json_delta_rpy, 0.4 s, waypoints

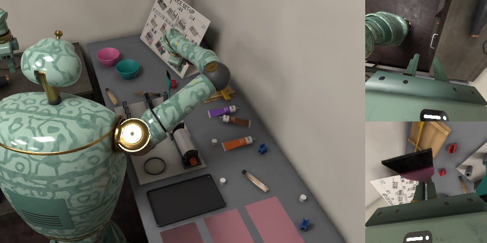R 628 -290 202, 57 -10 -82, -78 25 -57, 7. L 383 333 263, 0 0 -100, 87 48 0, 36. Base. Camera -681 -527 1160, 70 13 -70, 19 -98 0

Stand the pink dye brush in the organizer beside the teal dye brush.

{"right": {"position": {"x": -22.5, "y": 33.0, "z": 19.8}, "rotation": {"roll": -22.4, "pitch": 11.5, "yaw": 10.4}, "grip": 0.00}, "left": {"position": {"x": -0.1, "y": 0.3, "z": 0.0}}, "base": {"forward": 0.1, "left": 0.0, "turn_left": 0.0}}
